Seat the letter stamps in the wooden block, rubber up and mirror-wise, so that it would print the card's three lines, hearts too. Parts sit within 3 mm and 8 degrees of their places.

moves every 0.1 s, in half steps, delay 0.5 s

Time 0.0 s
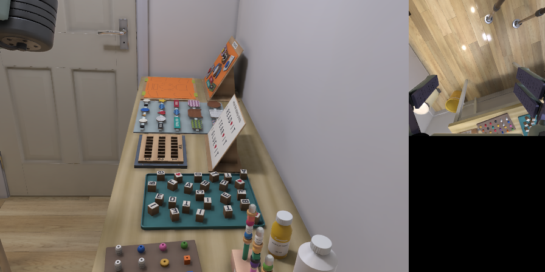C526 R355555355500600500530500595120e426525402

hold
B505502500
B517507500
B531512500
B542516501
B545518501
B541517500
B530512500
B514505500
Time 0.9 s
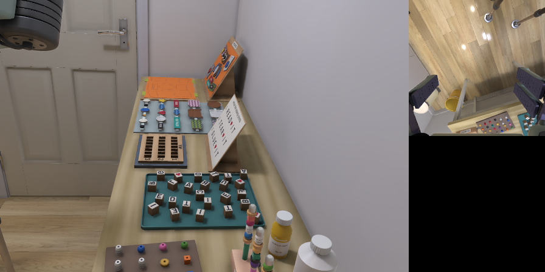C526 R358555355500600500530500595120e429525402

hold
hold
hold
hold
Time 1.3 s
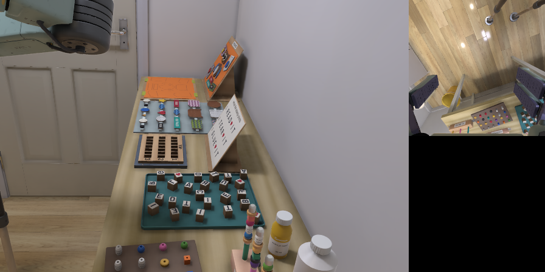C526 R381555357500600500530500595120e449525404

hold
hold
R515500506500484500460e506470537
R534500513500466500460e510436582
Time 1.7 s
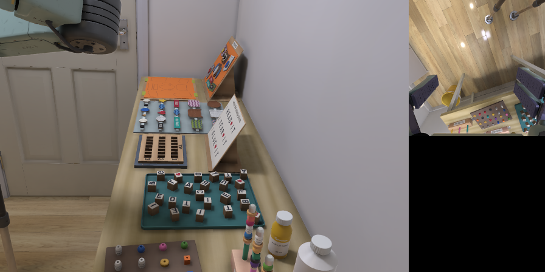C526 R382555357500600500530500595120e452525404

R558500523500442500460e510436611
R575502530500424500460e511466614
R586502533500412500460
R588502534500408500460
R590504535500408500460
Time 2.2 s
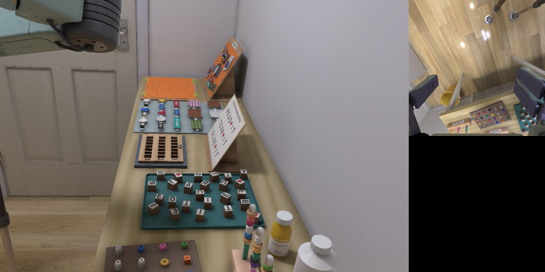C526 R383555357500600500526500597120e453523407

R593508534500408500460
R593510534500406500460
R588508534501408498460e483500577
R588510534501408498500e481502567
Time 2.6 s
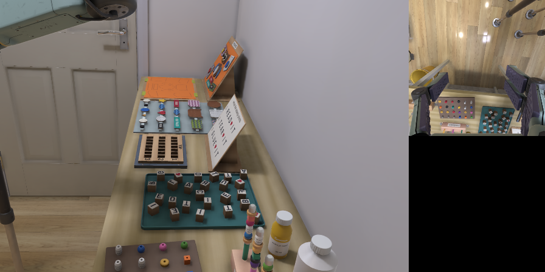C526 R398555363500600500473500596090e455514431

R591514534501406498500
R590516535501406498500
R586516533501410498500
R588518534501408498500
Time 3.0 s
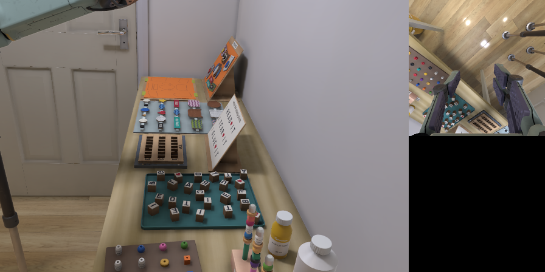C526 R418557371499600500416499555053e452511454

R589520533499406497500e491516534
R588524534499408497500e500530527
R586528533500408500500
R583530532500408500500
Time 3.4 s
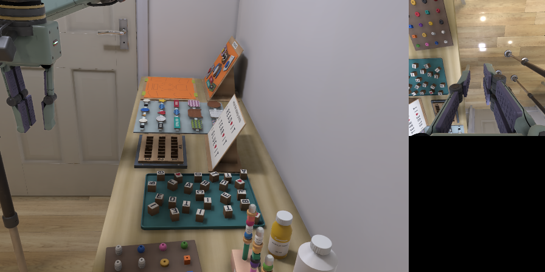C526 R438560379500600500401500487023e446510468

R584532530501408498500
R584536530501408498500
R583540532501406498500e505516503
R579546530501408498500e511526501
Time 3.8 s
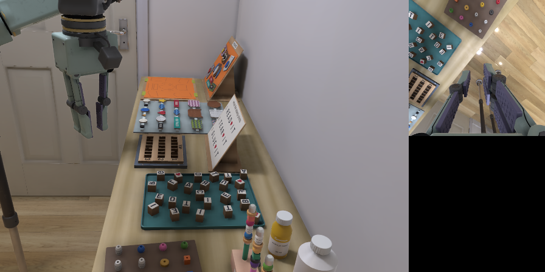C526 R457565387500600500434500425022e444512476

R576552528499408497500
R572556526501406498500
R567560523501408498500
R561568521499410497500
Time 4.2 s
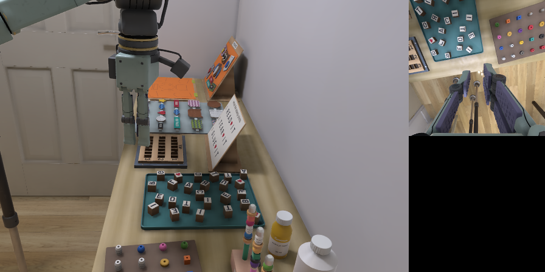C526 R476572394499600500498500400022e442511478

R555572520499412497500
R545568514500420500500
R529558508500436500500
R518540505499456497500
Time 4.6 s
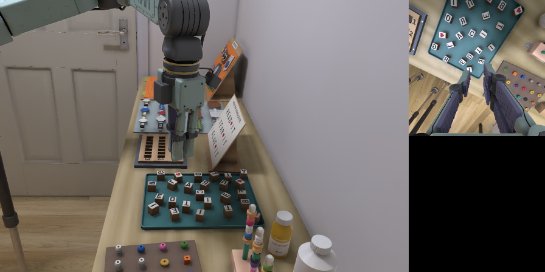C526 R491581400499600500557500418022e444516477

R510524503499474497500
hold
R501502498500498500500
hold
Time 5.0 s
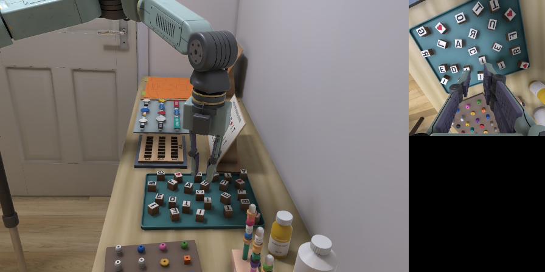C526 R505598406499600500598501479022e448521474

hold
R500522500
R501542498
R501546498
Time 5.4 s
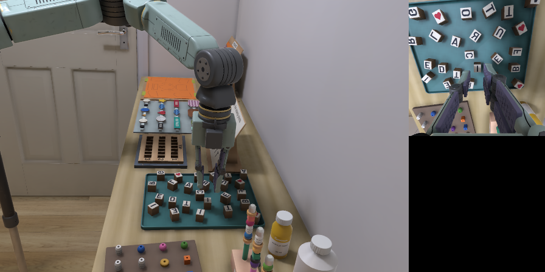C526 R508604407500600500600500502023e449524473

R500536500500498500500
R500526500
R500516500500500500486
R500508500
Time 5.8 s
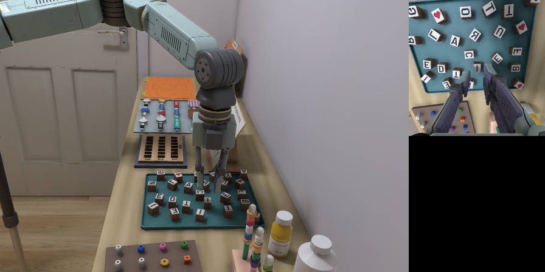C526 R508605407500600500600500502023e449525473

hold
R500500500
hold
hold
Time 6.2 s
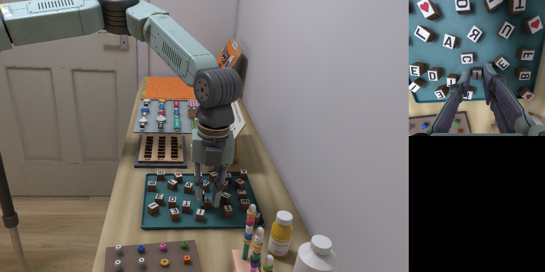C526 R508614406500600500600500503022e450529472

R500498500
R500488500
R500478500
R500470500
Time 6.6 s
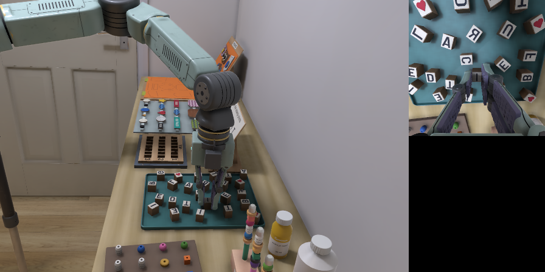C526 R508615406500600500600500502015e450529472

R498470504500502500500
R491476518500510500500
R479482536500522500500
R463484562500540500500e462492564
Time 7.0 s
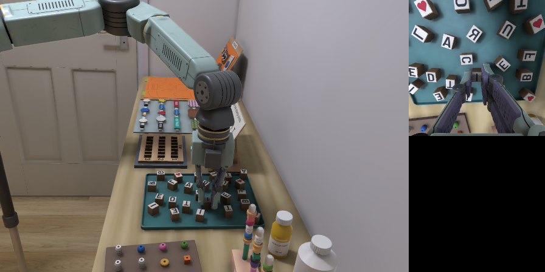C526 R508614406500600500600500502015e450529472

R451484585500554500500
R444486599499560502500
R440490606501562503500
R440494606502564501500
